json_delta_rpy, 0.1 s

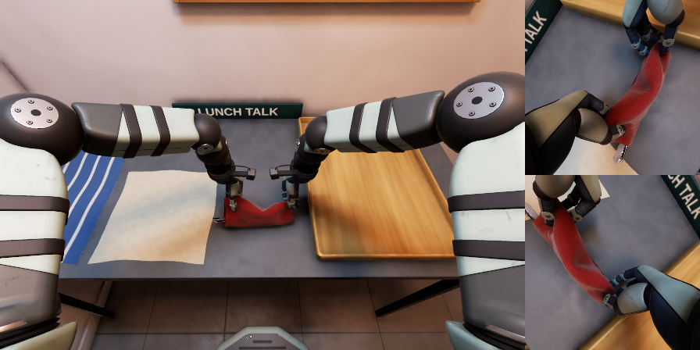R 462 -74 77, -58 0 -82, 80 20 -56, 0, tips 15 39 101, 17 68 106, 4 36 104, -10 47 102. L 461 71 77, -57 -1 -82, -80 21 56, 1, tips 12 -28 104, 18 -42 105, 4 -42 105, -11 -38 102. Base. Head 0 53. Camera 127 0 652, 61 0 -80, 0 -100 0

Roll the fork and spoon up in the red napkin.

{"right": {"position": {"x": -10.5, "y": 0.0, "z": -9.7}, "rotation": {"roll": 0.0, "pitch": 3.9, "yaw": 0.0}, "index": {"index_x": 0.0, "index_y": -0.9, "index_z": 0.2}, "ring": {"ring_x": 0.0, "ring_y": -1.1, "ring_z": 0.0}}, "left": {"position": {"x": -10.7, "y": 0.0, "z": -9.6}, "rotation": {"roll": 0.0, "pitch": 3.9, "yaw": 0.0}, "grip": 0.00}}
